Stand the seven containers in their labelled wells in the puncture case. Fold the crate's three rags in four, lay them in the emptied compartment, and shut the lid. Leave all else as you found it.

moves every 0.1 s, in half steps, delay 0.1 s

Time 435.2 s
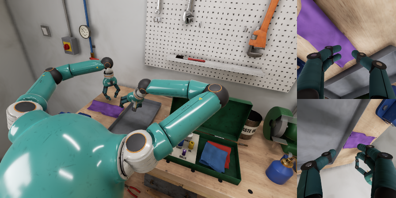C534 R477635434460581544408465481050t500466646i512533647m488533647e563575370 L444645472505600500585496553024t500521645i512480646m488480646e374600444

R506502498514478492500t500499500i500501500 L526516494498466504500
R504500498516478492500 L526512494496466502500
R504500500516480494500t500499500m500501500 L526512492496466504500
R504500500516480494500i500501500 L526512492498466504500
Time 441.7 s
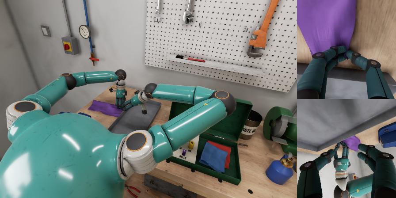C534 R479635434452574547423491437054t500464646i512535647m488535647e568578364 L459663469499600495531506595000t500507643i512493644m488493644e391608445

Li500510496
Lt500486493i500510496m500510496
hold
Li500511496
hold
Lm500511496
Lt500486492
hold
L500508500t500485492
L500506500
L500504502
L498498502
L498488500i500511495
L496476500498502500500
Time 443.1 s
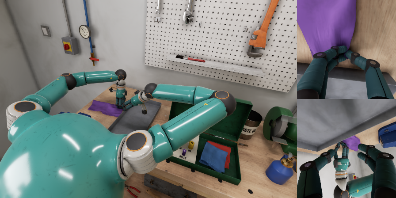C534 R479635434452574547423490437054t500464646i512535647m488535647e568578364 L459663469499600495531506595000t500506643i512494644m488494644e391607445

L494468498498504496500m500511496
L490464498496506492500
L488462498494510488500
L486462496492512484500t500485492i500512495
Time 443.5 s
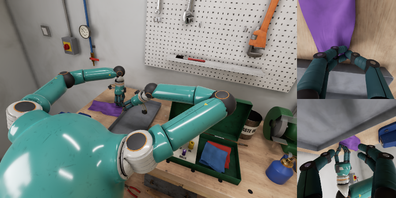C534 R479635434452574547423491437054t500464646i512535647m488535647e568578364 L458656469501600493534506594000t500506643i512494644m488495644e388605446

L484464494492512484500
L484466494492512484500
L484466494492512484500m500511495
L482466492492514484500
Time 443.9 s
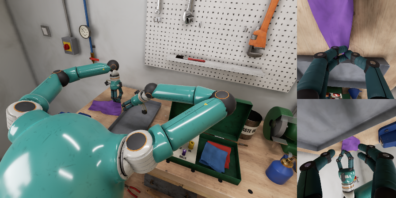C534 R479635434452574547423491437054t500464646i512535647m488535647e568578364 L455649467511599488542507591000t500506643i512494645m488495644e380603445

L482466490492514484500
L482468490492514484500
L480468490490514484500
L480468488490514482500
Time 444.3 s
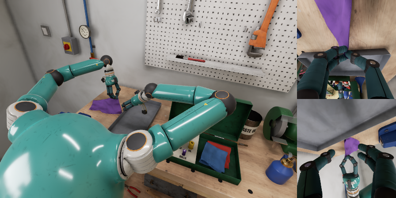C534 R479635434452574547423491437054t500464646i512535647m488535647e568578364 L451640465523595479553506584000t500506643i512494645m488495644e373603444

L480470486492514482500
L478472486492514484500
L478474486492512484500
L480476486492510486500
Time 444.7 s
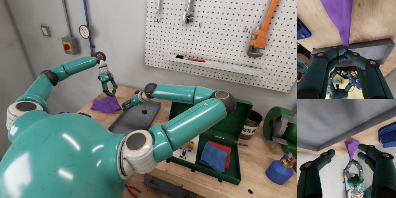C534 R479635434452574547423491437054t500464646i512535647m488535647e568578364 L446633462532590470563503578000t500506643i512494645m488495644e366603443

L482480488494510488500t500484491
L486484492496508490500
L492492494496506494500
L496496496
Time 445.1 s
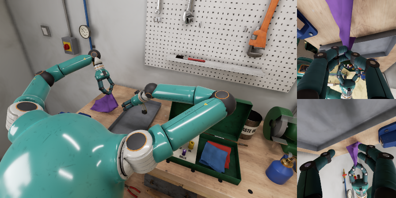C534 R479635434452574547423491437054t500464646i512535647m488535647e568578364 L443629459539585464568500573000t500506643i512494645m488495644e362604442

hold
hold
L500500500
hold
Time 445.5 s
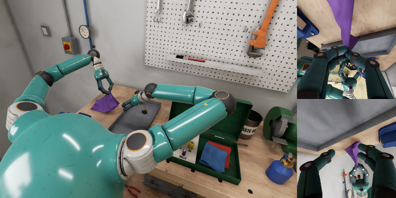C534 R479635434452574547423491437054t500464646i512535647m488535647e568578364 L442628459539584463569500572000t500505643i512494645m488495644e361604441

hold
hold
hold
hold
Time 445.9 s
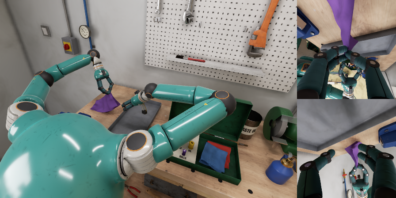C534 R479635434452574547423491437054t500464646i512535647m488535647e568578364 L442628459539584463569500572000t500505643i512494645m488495644e361604441

hold
hold
hold
hold
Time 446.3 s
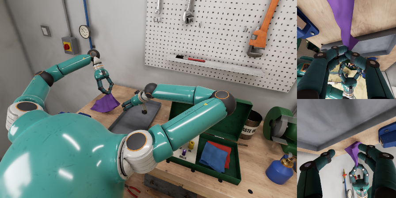C534 R479635434452574547423491437054t500464646i512535647m488535647e568578364 L442628459539584463569500572000t500505643i512494645m488495644e361604441

hold
hold
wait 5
R498500502500498500500
R496502506502496500500t500499500i500502500m500502500
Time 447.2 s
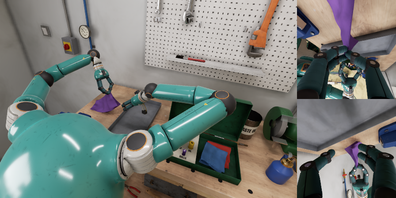C534 R479635434452574547423491437054t500464646i512535647m488535647e568578364 L442628459539584463569500572000t500505643i512494645m488495644e361604441

R492502510504492502500
R490504516506488504500t500497500i500503500m500503500
R486504522506484504500
R484506524508480504500t500497500i500503500m500503500
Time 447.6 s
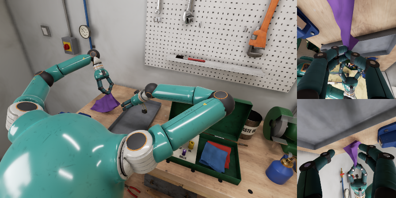C534 R478636436448572546427491432057t500463646i512537647m488536647e568580366 L442628459539584463569500572000t500505643i512494645m488495644e361604441

R482506526510478504500
R480506528510478504500t500497500i500503500m500503500
R480506528508478506500
R480506528508478506500t500497500i500503500m500503500
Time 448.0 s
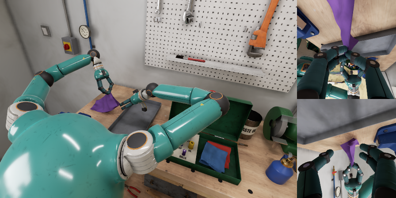C534 R473637442439568542439494421062t500460646i512539647m488539647e566584371 L442628459539584463569500572000t500505643i512494645m488495644e361604441

R480506528510478504500
R480508526512476504500t500497500i500503500m500503500
R478512524510478504500
R478514522508482504500
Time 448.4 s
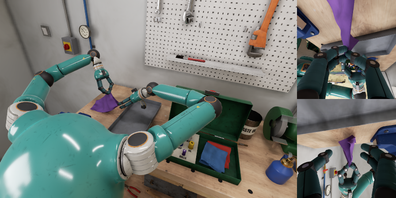C534 R469638448430562534454498411068t500457646i512542647m488542647e564593377 L442628459539584463569500572000t500505643i512494645m488495644e361604441

R476514520506488502500
R474516516t500501500i500499500e480510524
R474520514e480502522
R474520512i500500499m500499500e482504520
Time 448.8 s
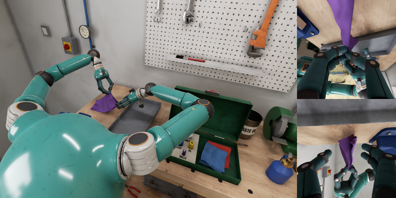C534 R463641452426560530463501407071t500456646i512543647m488543647e560599382 L442628459539584463569500572000t500505643i512494645m488495644e361604441

R476522508i500499500e482508520
R476518508e484506518
R480516506e486506514
R484514504e488506512
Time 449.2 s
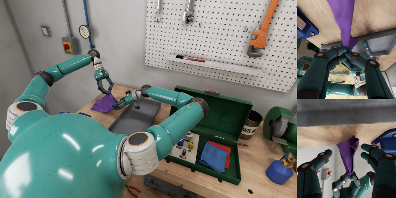C534 R458646455426560530463501407069t500456646i512542647m488543647e556601387 L442628459539584463569500572000t500505643i512494645m488495644e361604441

R490508504e492502508
R494506502e494502506
Re498500502
hold
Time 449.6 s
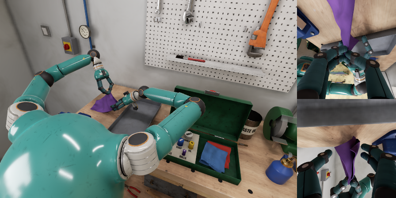C534 R455648455426560530463501407069t500456646i512542647m488543647e554602389 L442628459539584463569500572000t500505643i512494645m488495644e361604442

R500502500
hold
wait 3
R496500500t500505500i500495500m500495500
R492500500t500509500i500491500m500491500
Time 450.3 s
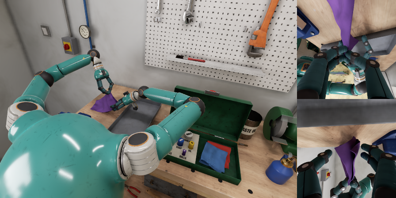C534 R455648455426560530463501407069t500456646i512542647m488543647e554602389 L442628459539584463569500572000t500505643i512494645m488495644e361604442

R492500500t500512500i500488500m500488500
R496500498t500512500i500488500m500488500
R498500496t500512500i500488500m500488500
R498500496t500513500i500487500m500487500
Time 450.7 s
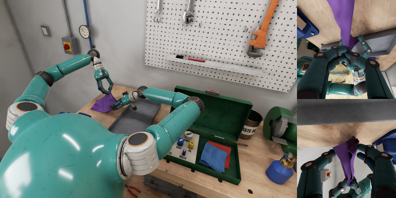C534 R453648455426560530463501407046t500468646i512531647m488531647e554601389 L442628459539584463569500572000t500505643i512494645m488495644e361604442

Rt500512500i500488500m500487500
Rt500506498i500495498m500495498
Rt500503499i500496499m500497499
Rt500505500i500495500m500495500
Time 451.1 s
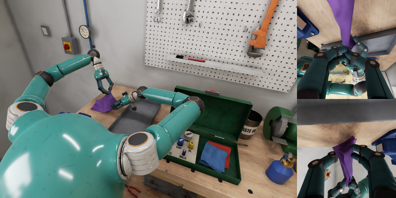C534 R453648455426560530463501407019t500482646i512518647m488518647e554601389 L442628459539584463569500572000t500505643i512494645m488495644e361604442

Rt500503501i500497501m500497501
Rt500504500i500496500m500496500
Rt500505500i500495500m500495500
Rt500505500i500495500m500495500
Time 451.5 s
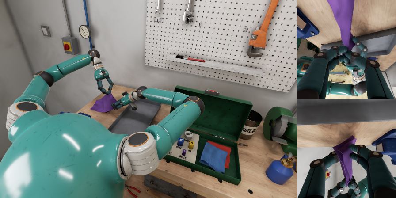C534 R453648455426560530463501407012t500485645i512514647m488515647e554601389 L442628459539584463569500572000t500505643i512494645m488495644e361604442

Rt500505500i500495500m500495500
Rt500505500i500495500m500495500
Rt500505500i500495500m500495500
Rt500505500i500494500m500495500
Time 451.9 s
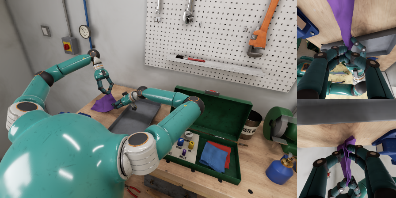C534 R453648455426560530463501407001t500491646i512509647m488509647e554601389 L442628459539584463569500572000t500505643i512494645m488495644e361604442

Rt500506499i500493499m500493499
Rt500502499i500492499m500492499
Rt500505498i500495498m500495498
Rt500514494i500488495m500489495
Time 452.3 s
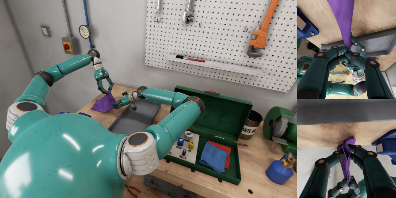C534 R453648455426560530463501407000t500491647i512507649m488508649e554601389 L442628459539584463569500572000t500505643i512494645m488495644e361604442

Rt500523488i500483491m500484491
Rt500526485i500480489m500480489
hold
hold
R500494500500500498500 L498498500
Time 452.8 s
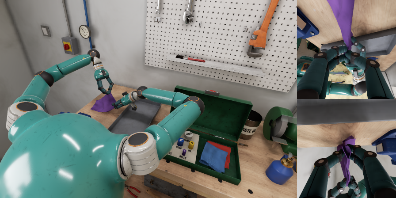C534 R453648455426560530463501407000t500491647i512506648m488508648e554601389 L442628459539584463569500572000t500506643i512494645m488495644e361604442

R502490500500500496500 L498494502500498498500
R502482498498502492500 L496488502502494498500
R502474498498504486500e488448504 L492484502502492500500
R502464500498504480500e482432504 L490476504502490500500
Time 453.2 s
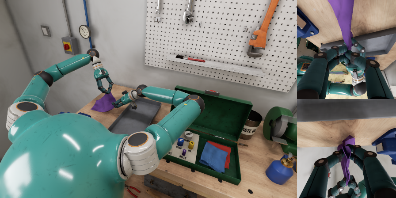C534 R454646455428563530462502407000t500491647i512506648m488508648e553598390 L442627459540584464568499573000t500505643i512494645m488495644e360604441

R504458500498504478500t500525486m500480490 L490472504502488498500
R504454498498506474500 L490470504502486498500
R504452498498506474500 L488468504504486498500
R504450498498506476500 L490468502504488498500
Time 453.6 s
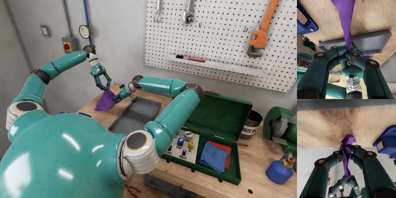C534 R455637454441574532459507409000t500491647i512506648m488508648e549584390 L439621460544584469561497579000t500505643i512494645m488495644e357601440

R502452496496506478500e466444502 L492472500502488498500
R502452496498504478500e468446500 L494472500502488498500
R502452496498504478500e468452498 L494474500502488500500e492492496
R502452496498504480500e468456498 L494474498502490500500e490486494
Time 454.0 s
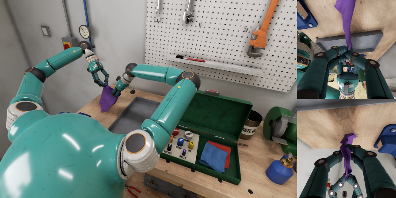C534 R456627454456584533457513410000t500491647i512506648m488508648e542571390 L438615460548584475553495585000t500505643i512494645m488495644e353597438

R502452496498504480500e468458496 L496474498502490500500
R502450496498504480500e468458494 L496470498504488498500
R504454496498504480500 L496474496502488498500
R506452496498504480500 L498474496502490498500
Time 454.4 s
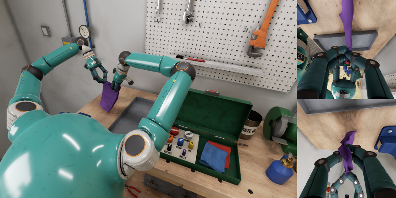C534 R456616452470590532457518412000t500491647i512506648m488508648e535562390 L437609460550585481546493589000t500505643i512494645m488495644e351594437

R506456492498506480500 L502474494502490500500
R510456490498506480500 L504470492502490500500
R512456488498504482500 L506468490502492500500
R516456486498502484500e480470484 L510468488502492500500
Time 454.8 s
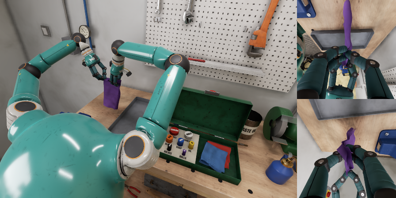C534 R458607451484593532456522413000t500491647i512506648m488508648e528555389 L437603459552584486539491591000t500505643i512494645m488495644e350591436

R518458486498504486500e484470482 L514470486502492500500
R524462484500504484500 L520474482502490500500
R530466480500504484500 L524476482502492500500
R536478478 L530484480502496500500
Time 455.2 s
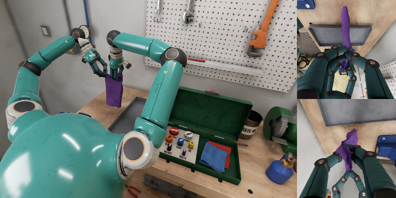C534 R462597447497595531458527414000t500491647i512506648m488508648e524548385 L441596455553584491532489594000t500505643i512494645m488495644e352587436

R542482478 L536488478
R546490478 L540492478
R548496476e540496472 L540496480
R546498478 L540498480
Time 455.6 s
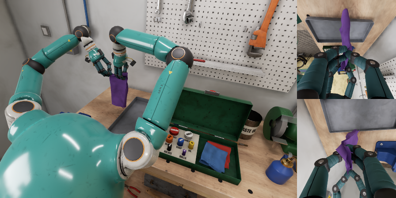C534 R469593443501595531458529414000t500491647i512506648m488508648e529547381 L449593450554584493531488594000t500505643i512494645m488495644e358585438

R546498478 L540500478
R548500478 L540500478
R548500478 L540498480
R548498478 L542500480
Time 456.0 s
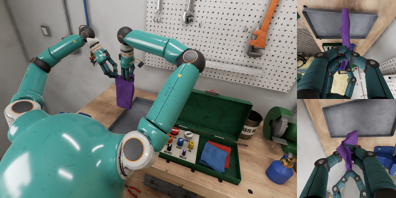C534 R479592438501595531458529414000t500491647i512506648m488508648e538547375 L458592445554584493531488594000t500505643i512494645m488495644e365584440

R548498478e534504468 L542500480
R548500478e534504466 L540500480
R548502478 L540500480
R548500478500500498500 L542500482
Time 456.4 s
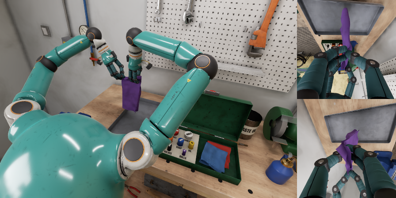C534 R488592433501595531458528414000t500491647i512506648m488508648e546548368 L468592440554584493531489594000t500505643i512494645m488495644e373582441

R548502480 L542502482
R548502480 L542502482
R548502480 L540502482
R546500480e528510464 L540502482
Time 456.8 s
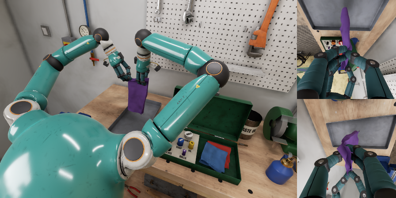C534 R498592428502595531458529414000t500491647i512506648m488508648e553551362 L478591436554584493531489594000t500505643i512494645m488495644e382580442

R544500480 L538502484
R538502484 L532500486
R530502488 L526502488
R522502492 L516502494
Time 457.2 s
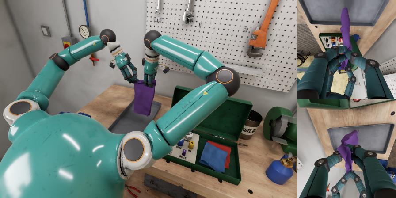C534 R507592424502595531458529414000t500491647i512506648m488508648e558554355 L486591432554584493531489594000t500505643i512494645m488495644e390578442

R514500494 L508500498
R508500498 L502502500
hold
hold
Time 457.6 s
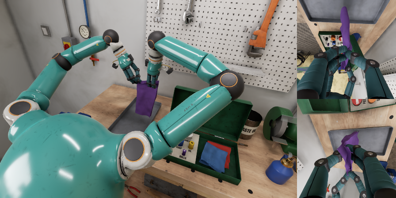C534 R509592423502595531458529414000t500491647i512506648m488508648e560555353 L489591431554584492531489595000t500505643i512494645m488495644e392578441

hold
hold
hold
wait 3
B499498500
